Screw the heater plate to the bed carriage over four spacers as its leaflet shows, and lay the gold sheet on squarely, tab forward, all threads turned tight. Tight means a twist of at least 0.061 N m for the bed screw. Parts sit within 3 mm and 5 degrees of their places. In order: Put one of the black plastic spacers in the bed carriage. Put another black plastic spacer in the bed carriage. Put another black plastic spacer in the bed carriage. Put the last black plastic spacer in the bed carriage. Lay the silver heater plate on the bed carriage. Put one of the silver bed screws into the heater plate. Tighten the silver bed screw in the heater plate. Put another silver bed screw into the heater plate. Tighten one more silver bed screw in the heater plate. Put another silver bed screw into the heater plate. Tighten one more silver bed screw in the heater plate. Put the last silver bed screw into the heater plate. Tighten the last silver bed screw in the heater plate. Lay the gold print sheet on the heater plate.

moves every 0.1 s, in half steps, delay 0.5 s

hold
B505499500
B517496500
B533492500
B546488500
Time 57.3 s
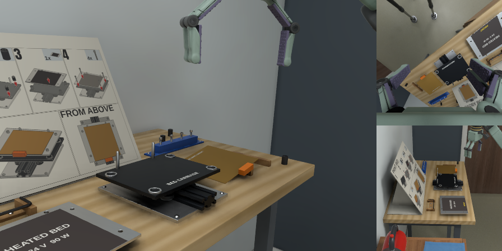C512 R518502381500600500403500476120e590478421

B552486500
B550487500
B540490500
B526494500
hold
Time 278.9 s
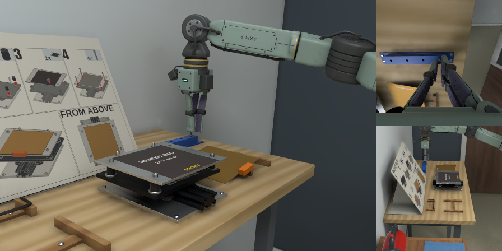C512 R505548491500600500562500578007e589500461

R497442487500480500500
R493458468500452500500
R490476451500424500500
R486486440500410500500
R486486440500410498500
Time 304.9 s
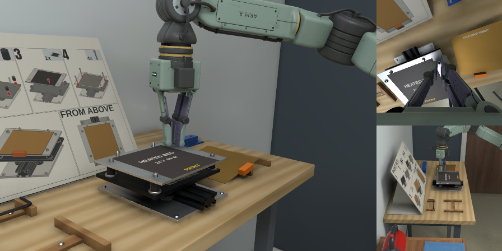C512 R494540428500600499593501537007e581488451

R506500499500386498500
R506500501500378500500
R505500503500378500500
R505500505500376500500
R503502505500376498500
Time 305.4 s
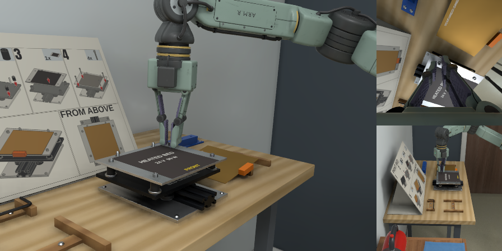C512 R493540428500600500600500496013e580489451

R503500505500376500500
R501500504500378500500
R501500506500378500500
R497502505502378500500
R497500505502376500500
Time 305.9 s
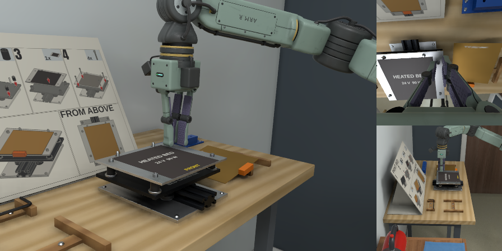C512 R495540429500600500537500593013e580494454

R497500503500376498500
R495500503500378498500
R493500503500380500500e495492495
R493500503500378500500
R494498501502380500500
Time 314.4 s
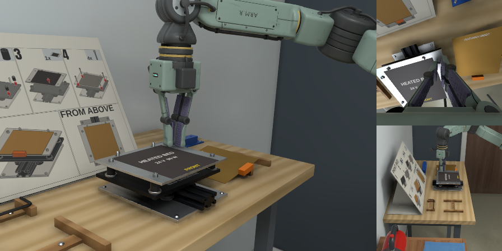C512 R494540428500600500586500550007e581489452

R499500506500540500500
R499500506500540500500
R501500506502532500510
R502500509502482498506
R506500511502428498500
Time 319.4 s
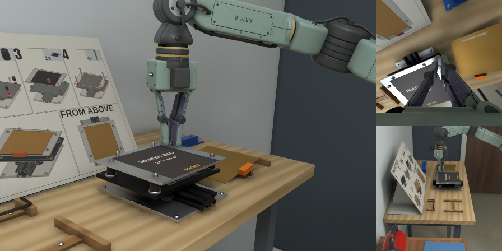C512 R493540431500600500592500538007e580493452

hold
R500500502500510500500
R502500502500522500500
R502500502500528500500
R502500502500526498500
R502500502500520498500
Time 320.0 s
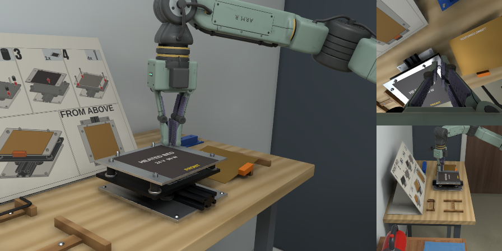C512 R493540431500600500592500540007e580493452

R502500502502514500500
R502500502502510500500
R500500502500510500500
R500500502500510500500
R502500502500512500500
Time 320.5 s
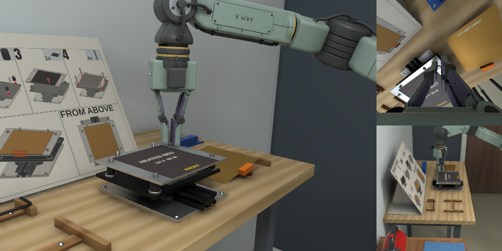C512 R493540431500600499598500521007e580492452

R502500502500516500500
R502500502500524500500
R502500500500528500500
R502500500500528500500
R502500500500528500500
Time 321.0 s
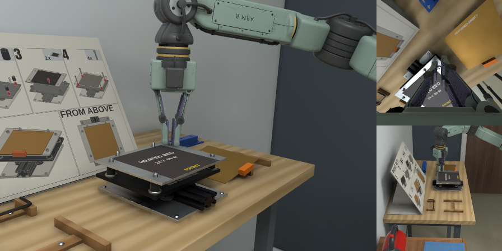C512 R493540431500600500599500512007e580491452

R502500500500528500500
R502500500500530500500
R502500498500530498500
R500500498500528498500
R500500498500528500500
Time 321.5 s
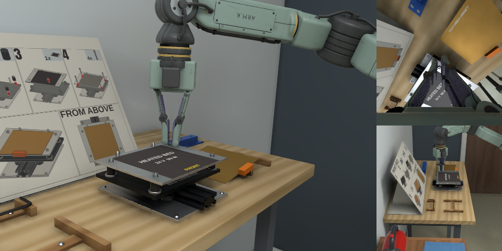C512 R493540431500600499599500488007e581490452

R500502498500528502500
R500500500500528500500
R500500500500528500500
R500500500500526500500
R500500500500516500500
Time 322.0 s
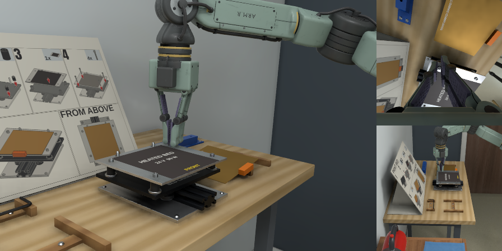C512 R494540431500600500592499462007e581488451

hold
R500500500502502500500
hold
hold
R496502501500452500510
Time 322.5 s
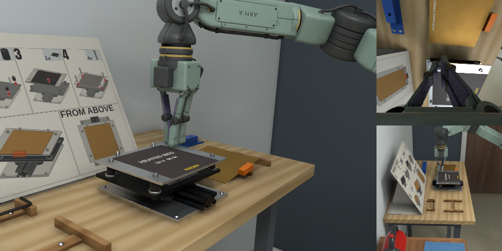C512 R494540431500600499582499442007e582487451

R493502503500406500506
R494502501498386500500
R494500499500386500500
R494500499500384500500
R494500499500384500500
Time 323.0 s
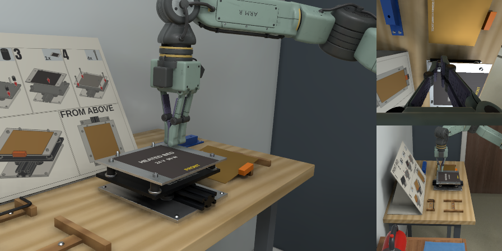C512 R494540431500600500592500461009e582487451

R495500497500384500500
R495500495500386500500
R495500493500384500500
R497502493500384500500
R499500494500386500500
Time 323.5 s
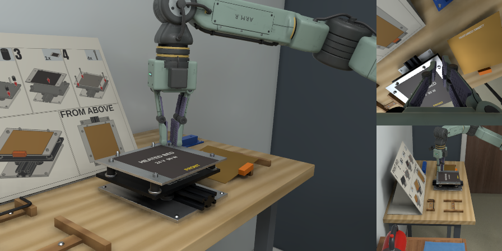C512 R492540431500600500585500552013e579493452

R501500494500392500500
R501500496500432500500
hold
R500500500500496500500
hold
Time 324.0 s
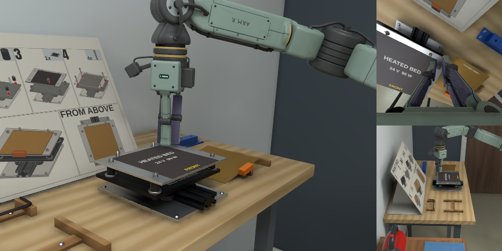C512 R491540429500600500496500600013e577497452

R500500500500504500487
R500500502500526500500
R499500504500550500500e500500500
R499500504500560500500
R501500504500562500500
R501500504502562500500
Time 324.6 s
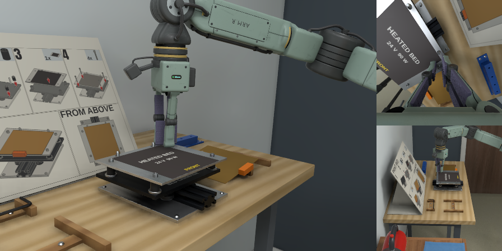C512 R492541429500600500466500594013e577498452

R501500504502564500500
R500500500500498500500
hold
hold
hold
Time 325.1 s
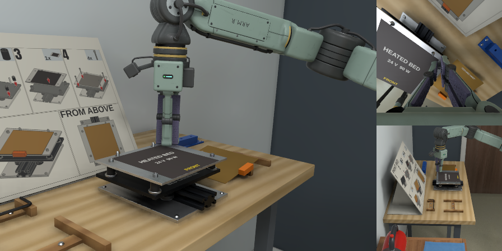C512 R492540430500600499512501599007e578497452

hold
R500500502500510500500
R500500502500522500500
R499500504500528500500
R501500504500526500500
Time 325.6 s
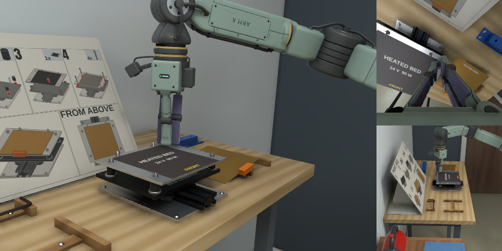C512 R492540430500600500517500599007e578497452

R500500500500492500500
hold
hold
hold
hold
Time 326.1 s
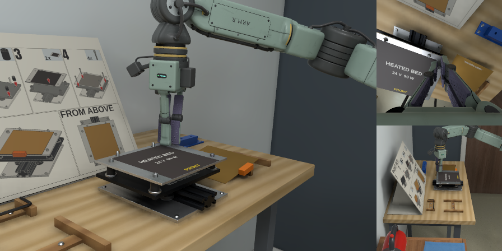C512 R492540430500600499533501594007e578496452

R500500500500500500510
R500500500500500500508
hold
hold
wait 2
R508480500500492500500
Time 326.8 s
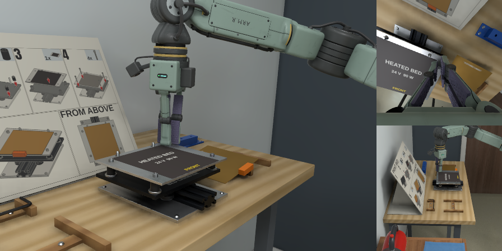C512 R492540430500600499525501597009e578496452

R522460501500482500500
R547466500502462498500
R572488499505442495500
R582502501509432488500
R584506502512430482519
R582514501512432480500
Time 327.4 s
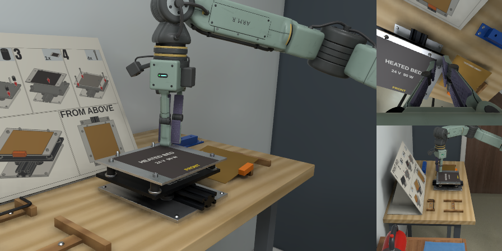C512 R494536430500600499519501598015e579494453

R582522501508432481500e543492519
R582528501501434484500e557490522
R575530502497438487500e556502524
R557536502496454491500
R532536503497474495500
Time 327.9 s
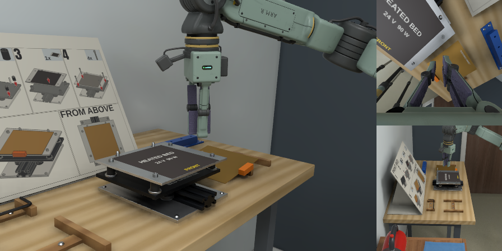C512 R512536430506599509467494594019e591493459

R512522503
R504508501498498498500
hold
hold
hold
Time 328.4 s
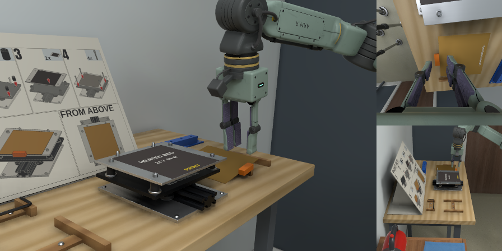C512 R530543431510598515424498565034e603494465

hold
hold
R502516502500500500492
R501532504
R503536507
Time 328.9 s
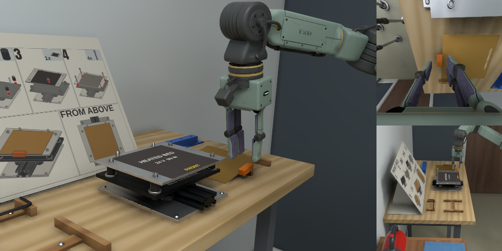C512 R531545431511598514423499564034e603495465

R503530505
R503518503
hold
hold
R498498500500500500482
hold
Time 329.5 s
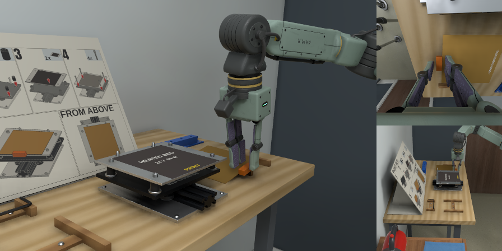C512 R531552432511598514423499564026e604498467

R500500500
hold
hold
hold
hold
hold
